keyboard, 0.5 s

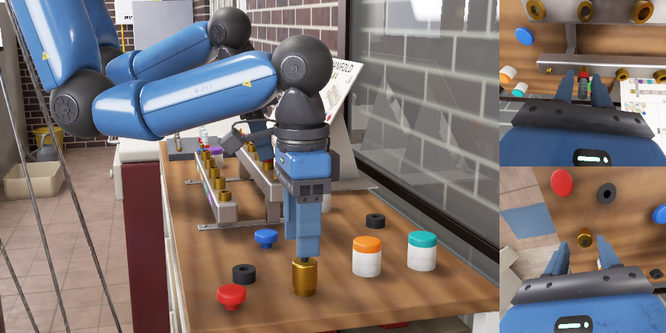R 61 282 712, 0 100 0, -18 0 98, 52. L 23 235 1023, 26 97 0, -1 0 100, 33. Base. Camera 1261, -1 25 97, 100 2 0

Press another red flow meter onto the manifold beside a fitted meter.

L> a6 r42 s1
